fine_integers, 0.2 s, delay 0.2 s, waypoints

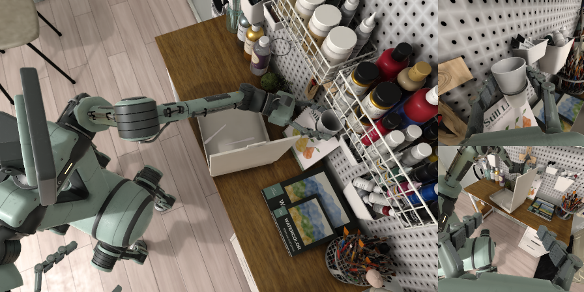R 384 -107 413, 18 84 -50, 95 -28 -12, 116. L 731 463 292, 98 14 -11, 14 -99 0, 67. Camera 602 13 1083, -14 31 -94, 91 42 0
38388,-10677,41319,-18530,-12920,-9501,11600,73135,46302,29154,-22694,-1592,-20362,6740

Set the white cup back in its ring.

38405,-10665,41314,-18534,-12921,-9497,11598,72942,46244,29156,-22589,-1410,-20400,7396
